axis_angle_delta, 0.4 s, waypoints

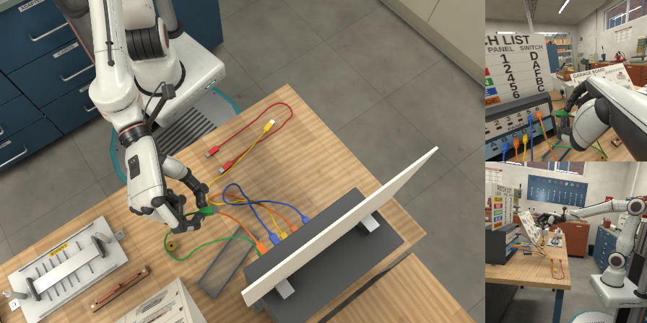R 607 -256 200, 71 24 -66, 54 -79 30, 0, tips 26 51 154, 27 82 156, 9 64 89, -14 61 79, -31 60 72. Base. Camera 838 -335 955, -31 26 -91, 71 70 -4

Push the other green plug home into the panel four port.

position: 2.9 2.2 -0.2; rotation: 0.02 0.12 -0.99 12.1; gripper: 0.0; thumb: 0.2 1.9 -0.9; index: 0.2 -1.8 -1.0; middle: 0.0 0.0 0.0; ring: 0.0 0.0 0.0; little: 0.1 0.0 0.0
base: 0.0 0.0 0.0
